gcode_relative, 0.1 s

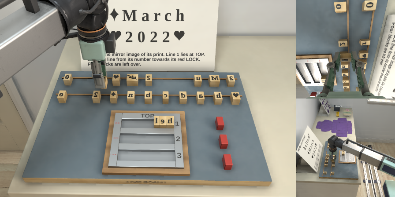R 404 646 98, 0 0 -100, -1 100 0, 27. Camera 551 103 584, -3 70 -72, 100 4 -1

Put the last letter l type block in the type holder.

G91 G1 X17.7 Y-15.0 Z-0.6 A0.0 B0.0 C0.0 S18.1
